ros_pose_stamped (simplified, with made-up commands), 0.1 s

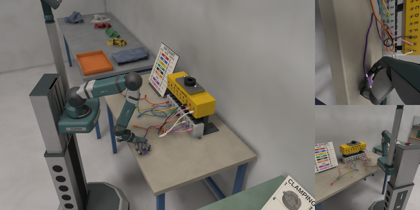R 436 -36 820, 37 -51 -78, 78 62 -3, 2, tips 18 34 105, 18 58 107, 6 44 69. Base. Camera 516 -1315 2060, 0 83 -56, 100 0 -1
pose: {position: {x: 0.4355, y: -0.0362, z: 0.8204}, orientation: {x: 0.405, y: 0.851, z: -0.161, w: 0.294}}
gripper: {position: 0.0022}
thumb: {thumb_x: 0.0177, thumb_y: 0.0338, thumb_z: 0.1055}
index: {index_x: 0.0184, index_y: 0.0582, index_z: 0.1067}
middle: {middle_x: 0.0057, middle_y: 0.0437, middle_z: 0.0686}
base: {forward: 0.0000, left: 0.0000, turn_left: 0.000}

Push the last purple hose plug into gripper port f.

pose: {position: {x: 0.4346, y: -0.0368, z: 0.8195}, orientation: {x: 0.405, y: 0.851, z: -0.161, w: 0.293}}
gripper: {position: 0.0000}
thumb: {thumb_x: 0.0197, thumb_y: 0.0536, thumb_z: 0.0947}
index: {index_x: 0.0224, index_y: 0.0402, index_z: 0.0957}
middle: {middle_x: 0.0065, middle_y: 0.0438, middle_z: 0.0664}
base: {forward: 0.0002, left: 0.0000, turn_left: 0.000}
